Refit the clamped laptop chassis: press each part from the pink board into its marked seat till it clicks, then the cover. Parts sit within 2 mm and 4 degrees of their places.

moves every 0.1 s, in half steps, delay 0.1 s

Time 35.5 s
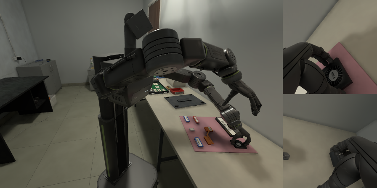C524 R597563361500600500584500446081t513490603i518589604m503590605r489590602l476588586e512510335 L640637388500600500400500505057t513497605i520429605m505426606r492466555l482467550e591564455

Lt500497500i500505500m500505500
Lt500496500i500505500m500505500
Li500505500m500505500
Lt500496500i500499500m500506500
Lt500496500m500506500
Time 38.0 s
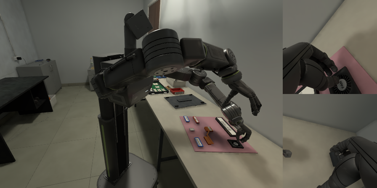C524 R597563361500600500584500446081t513490603i518589604m503590605r489590602l476588586e512510335 L640631388500600500400500505011t513473605i520450605m505449605r492466555l482467550e592560456

Lt500519500i500481500m500482500
Lt500519500i500481500m500482500
Lt500517500i500484500m500484500
hold
hold
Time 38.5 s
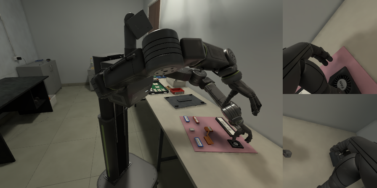C524 R597563361500600500584500446081t513490603i518589604m503590605r489590602l476588586e512510335 L640631388500600500400500505068t512501605i520420606m505420606r492466555l482467550e592560456

L498496500
L498488500
L498478500
L496472501
L496470501
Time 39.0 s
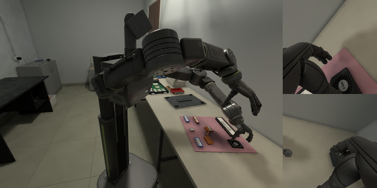C524 R597563361500600500584500446081t513490603i518589604m503590605r489590602l476588586e512510335 L640629388500600500400500505071t512503605i520419606m505419606r492466555l482467550e593560457

L496470501
L498472500
hold
hold
hold
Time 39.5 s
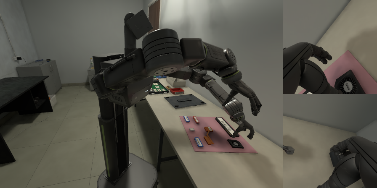C524 R597563361500600500584500446081t513490603i518589604m503590605r489590602l476588586e512510335 L640624388500600500400500505071t512503605i520419606m505419606r492466555l482467550e593557458

hold
L485496514500502500500
L474496527500506500500
L464496540500508500500
L463498542
L473498531500504500500
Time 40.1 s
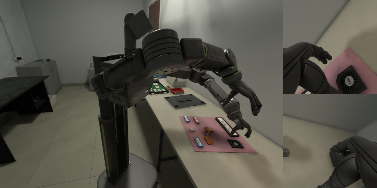C524 R597563361500600500584500446081t513490603i518589604m503590605r489590602l476588586e512510335 L637624392500600500400500508071t512503605i520419606m505419606r492466555l482467550e594556465

hold
L491498506500502500500
hold
hold
L498498500
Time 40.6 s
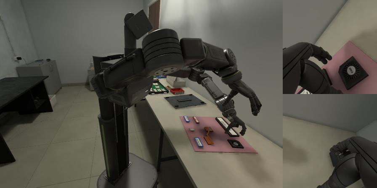C524 R597563361500600500584500446081t513490603i518589604m503590605r489590602l476588586e512510335 L634624395500600500400500509071t512503605i520419606m505419606r492466555l482467550e594556468

L503498487e501498477
L514500464e499498455
L516500455
L512498466
L504496483
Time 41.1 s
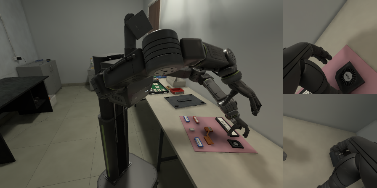C524 R597563361500600500584500446081t513490603i518589604m503590605r489590602l476588586e512510335 L636624389500600500400500509071t512503605i520419606m505419606r492466555l482467550e594556462

hold
hold
hold
L502500500
L504500501
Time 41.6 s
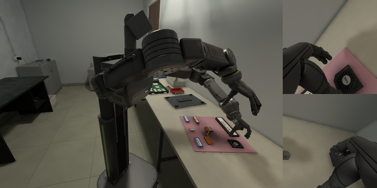C524 R597563361500600500584500446081t513490603i518589604m503590605r489590602l476588586e512510335 L637624389500600500400500509071t512503605i520419606m505419606r492466555l482467550e594556461

hold
L500498502
hold
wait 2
L498514500
L498530500
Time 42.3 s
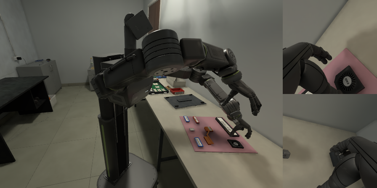C524 R597563361500600500584500446081t513490603i518589604m503590605r489590602l476588586e512510335 L638624389500600500400500509071t512503605i520419606m505419606r492466555l482467550e594556461

L498548500
L498556500
L496556501
L496548501
L498536499
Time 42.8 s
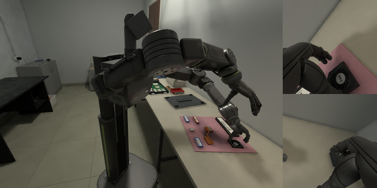C524 R597563361500600500584500446081t513490603i518589604m503590605r489590602l476588586e512510335 L638634389500600500400500509071t512503605i520419606m505419606r492466555l482467550e592562459

L498526500
hold
hold
hold
Lt500499500i500502500m500502500
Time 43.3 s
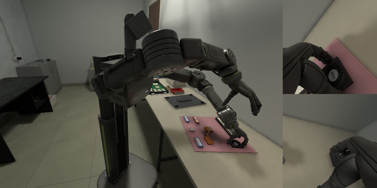C524 R597563361500600500584500446081t513490603i518589604m503590605r489590602l476588586e512510335 L638638389500600500400500509069t512502605i520421606m505419605r492466555l482467550e592564458

Lt500496500i500504500m500505500
hold
Li500504500
Lt500497500i500504500m500505500
Lt500497500i500504500m500505500
Li500504500m500505500
Lt500497500i500504500m500505500
Lt500502500i500499500m500505500
Lm500505500
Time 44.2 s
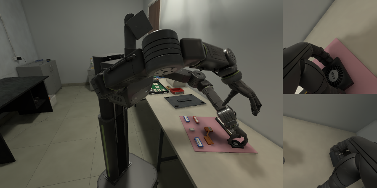C524 R597563361500600500584500446081t513490603i518589604m503590605r489590602l476588586e512510335 L638638389500600500400500509058t512497605i520427606m505425605r492466555l482467550e592564458

Lm500505500
Lt500501500m500505500
Lt500501500m500505500
Lt500501500i500499500m500501500
Lt500493500i500503500m500503499r500500499l500500499
Lt501485500i500507500m500507499r500500497l500500498
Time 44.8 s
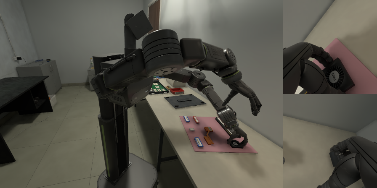C524 R597563361500600500584500446081t513490603i518589604m503590605r489590602l476588586e512510335 L638638389500600500400500509061t512500605i520425606m505429605r492466555l482467550e592564458

Lt501479500i499510500m500510498
L498488499t501482500m500511498l501500498
L496474499t500481499i499509500m499513498r499500498l501500498
L498452500r499500498e505472505
L496436501r500500498l500500498e507464511
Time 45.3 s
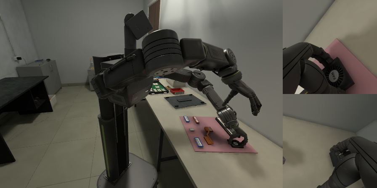C524 R597563361500600500584500446081t513490603i518589604m503590605r489590602l476588586e512510335 L638637389500600500400500509055t513496605i520428606m505429605r492466552l483467548e592564458

L498430500i500508499m500512498r500500498l500500498e507460511
L496434501
L498454500r500500498l500500498
hold
hold
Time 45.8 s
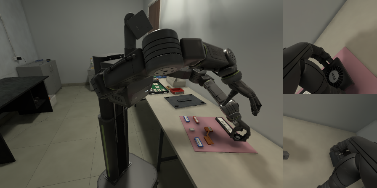C524 R597563361500600500584500446081t513490603i518589604m503590605r489590602l476588586e512510335 L637625389500600500400500509055t513497605i520429605m505430605r492466549l482467545e593557461

Lt500480499r500499499l500499499
L498496500
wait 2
Lr500499499l500499499
B497503502
B492508507
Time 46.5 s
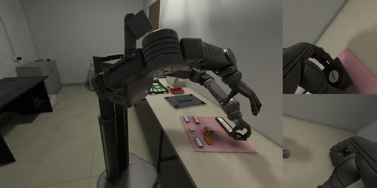C524 R597563361500600500584500446081t513490603i518589604m503590605r489590602l476588586e512510335 L638624389500600500400500509055t512497605i520429605m505430605r492465548l482466543e593556461

B486515512
B480521517
B474527521
B469533526
B464537530
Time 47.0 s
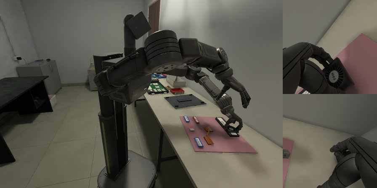C524 R598563382500600500587500451081t513490603i518589604m503590605r489590602l476588586e515510354 L637624412500600500400500504055t512497605i520429605m505430605r492464547l482465543e588556486

B460541533
B457544536
B454548538
B451550540
L496498501 B449551541
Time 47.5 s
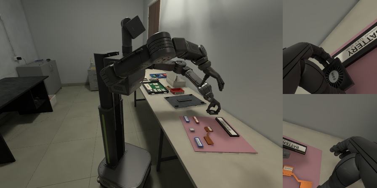C524 R597563423500600500592500461081t513490603i518589604m503590605r489590602l476588586e517510383 L632624458500600500400500492055t512497605i520429605m505430605r492464547l482465543e576556522

B448552543
B448552543
B449552542
B450550541
B452548539
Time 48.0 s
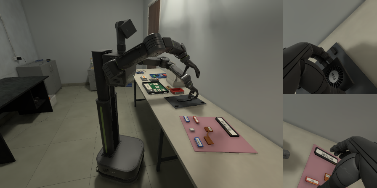C524 R587563480500600500597500476081t513490603i518589604m503590605r489590602l476588586e514510427 L616624519500600500403500477055t512497605i520429605m505430605r492464547l482465543e551556573

B455545537
B459542534
L499498496502500500500 B464538531
B468533526
B473528522
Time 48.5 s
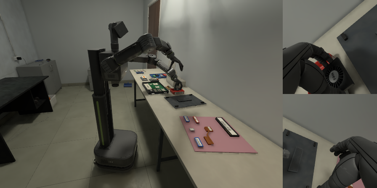C524 R571563529500600500599500490081t513490603i518589604m503590605r489590602l476588586e505510469 L594624572500600500407500464055t512497605i520429605m505430605r492464547l482465543e520556619

B478523518
B484517514
B490511509
hold
hold
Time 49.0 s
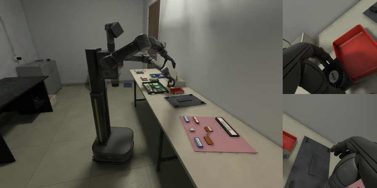C524 R563563547500600500600500495081t513490603i518589604m503590605r489590602l476588586e502510481 L584624591500600500409500459055t512497605i520429605m505430605r492464547l482465543e510557631

hold
hold
hold
hold
hold
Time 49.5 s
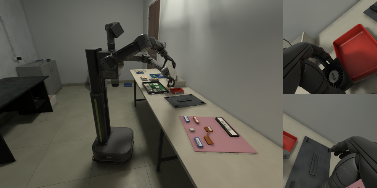C524 R563563546500600500600500495081t513490603i518589604m503590605r489590602l476588586e502510481 L584624590500600500409500459055t512497605i520429605m505430605r492464547l482465543e510556631

hold
hold
hold
hold
L487498514500514500500
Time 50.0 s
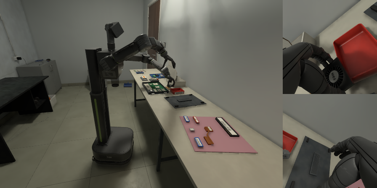C524 R563563546500600500600500495081t513490603i518589604m503590605r489590602l476588586e502510481 L584624590500600500409500459055t512497605i520429605m505430605r492464547l482465543e510556631

L474498529500532500500
L456498554500558500500
L440496573498576500500
L430496585498590500500e413478616
L425498589498596500500e410470605
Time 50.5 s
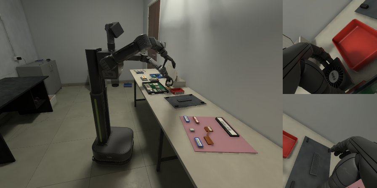C524 R563563546500600500600500495081t513490603i518589604m503590605r489590602l476588586e502510481 L578624599500600500401500489055t512497605i520429605m505430605r492464547l482465543e500554648

L425498589500598500500e414472587
L425498589500596500500
L429496588498594500500
L431496587498592499500
L433496587498594499500
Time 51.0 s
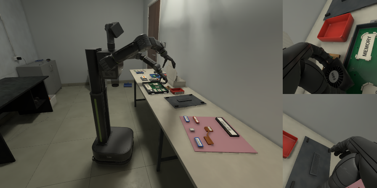C524 R563563546500600500600500495081t513490603i518589604m503590605r489590602l476588586e502510481 L563625617499600501415498553055t512497605i520429605m505430605r492464547l482465543e483551663

L431496587498596499500
L428498586496598499500
L430504583496596499500
L446522563496574499500
L466542537498546500500
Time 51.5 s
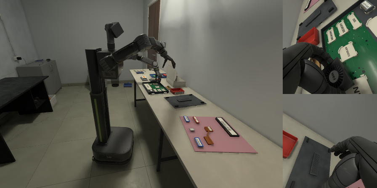C524 R563563546500600500600500495081t513490603i518589604m503590605r489590602l476588586e502510481 L549625635500600501465500594055t512497605i520429605m505430605r492464547l482465543e475555667

L483540515
L493526504
Lt499480499m500511498
hold
hold
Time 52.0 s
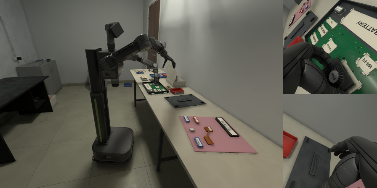C524 R563563546500600500600500495081t513490603i518589604m503590605r489590602l476588586e502510481 L547631638500600500478500598055t512497605i520429605m505430605r492464547l482465543e476558666

hold
L496500499
L493502498
L491506498500498500500
L491510498t502480499i499507500
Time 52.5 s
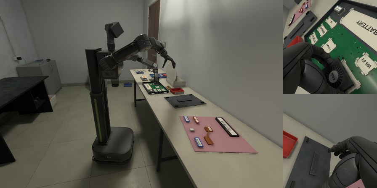C524 R563563546500600500600500495081t513490603i518589604m503590605r489590602l476588586e502510481 L546632638500600500478500598055t511497605i520430605m505429605r492464547l482465543e476558666

L494512499e503500497
L498512499e509502496
L500512498e507502494
L500512498e507504494
L498512499
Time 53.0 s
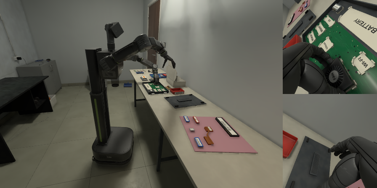C524 R563563546500600500600500495081t513490603i518589604m503590605r489590602l476588586e502510481 L546635638500600500478500597055t512497605i520429606m505430605r492464547l482465543e477558666

L498512499
L498512499
L498498499
L498496499
hold
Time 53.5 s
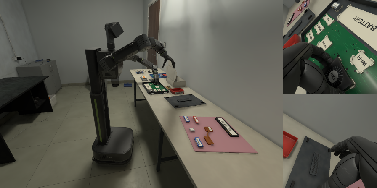C524 R563563546500600500600500495081t513490603i518589604m503590605r489590602l476588586e502510481 L546636638500600500478500597055t512497605i519429605m505430605r492464547l482465543e477559666

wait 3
Lt501475497i499510499m500514497
L498502499t503459491i499519497m500521494l500500501
L498504499t504451485i498524496m499526492
L498508499t505450485
L497512497t505450484i498525495m499527491
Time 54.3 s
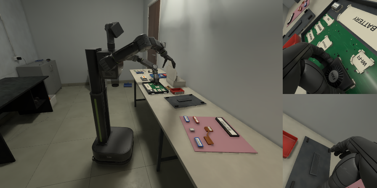C524 R563563546500600500600500495081t513490603i518589604m503590605r489590602l476588586e502510481 L545636638500600500478500597053t512496605i519430605m506430605r492464547l481465543e477559666

L497516497l500500499
L498522499
L498524499
L498528499
L498532499
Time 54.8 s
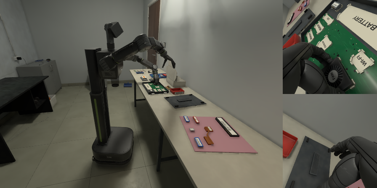C524 R562563546500600500600500495081t513490603i518589604m503590605r489590602l476588586e502510481 L546636638501600500477500597053t512497605i519431605m506431604r492464547l481465542e478559665

L496536501
L496540501
L497544503
L502502501500500500500
L503504503t505447484m498523493
